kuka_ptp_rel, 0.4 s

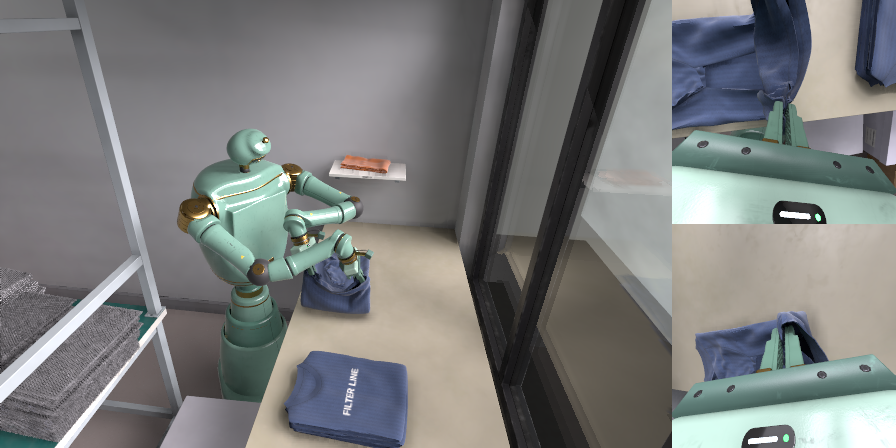R joints 66 -3 -60 72 81 -95 -123, 532 124 984, 20 42 -88, 57 -79 -24, 6. L joints 81 16 -87 125 107 -134 -13, 367 25 1000, 35 4 -93, 22 -97 4, 6. Torso joints 362. Base. Camera 1222 -916 1877, -55 69 -47, 78 62 1

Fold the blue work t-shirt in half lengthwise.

R: PTP_REL {A1 1.83, A2 -4.35, A3 -0.73, A4 0.09, A5 1.03, A6 -1.61, A7 4.78}
R: GRIP(7.2)
L: PTP_REL {A1 7.21, A2 5.81, A3 0.41, A4 6.78, A5 11.96, A6 1.78, A7 8.67}
L: GRIP(7.1)
